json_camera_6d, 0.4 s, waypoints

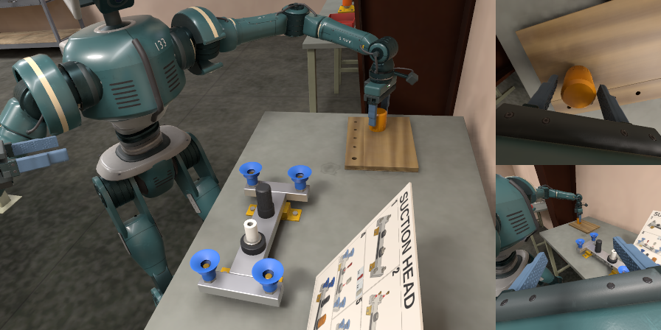R -341 -29 671, 83 -26 49, 55 23 -80, 110. L 401 -149 1167, 13 81 57, -66 50 -56, 66. Base. Camera 1500, -13 -81 -57
{"right": {"position": [-0.341, -0.029, 0.671], "rotation": [-0.092, -0.938, -0.333, 0.548, 0.232, -0.804], "gripper": 0.110}, "left": {"position": [0.401, -0.149, 1.167], "rotation": [0.740, 0.303, -0.600, -0.660, 0.496, -0.564], "gripper": 0.066}, "base": [0.000, 0.000, 0.000]}

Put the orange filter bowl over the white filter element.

{"right": {"position": [-0.340, -0.029, 0.671], "rotation": [-0.092, -0.938, -0.334, 0.548, 0.232, -0.804], "gripper": 0.110}, "left": {"position": [0.401, -0.149, 1.167], "rotation": [0.740, 0.303, -0.600, -0.660, 0.496, -0.564], "gripper": 0.039}, "base": [0.000, 0.000, 0.000]}
